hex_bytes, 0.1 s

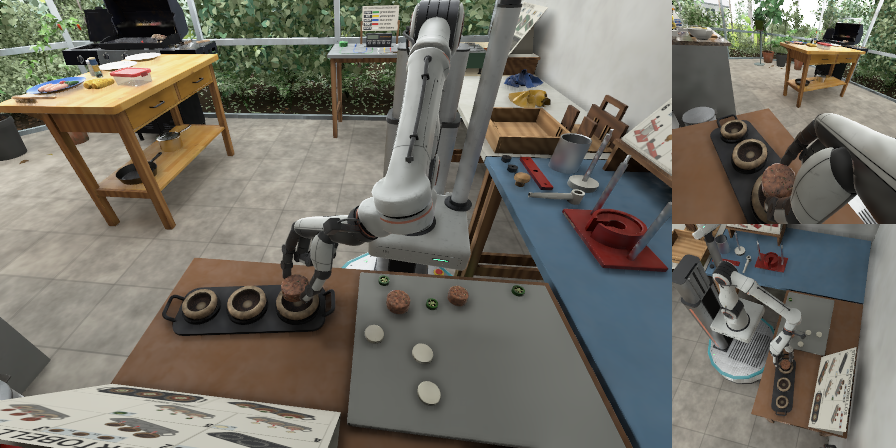R -95 499 430, -38 88 -27, -58 -1 81, 33, tips 22 30 176, 22 104 178, 9 64 89, -14 60 80, -31 60 72. Camera 580, -2 63 78, 100 3 0

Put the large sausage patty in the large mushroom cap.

7FE808813800800800DEF81780780B8008008008008008008048077F4800800800
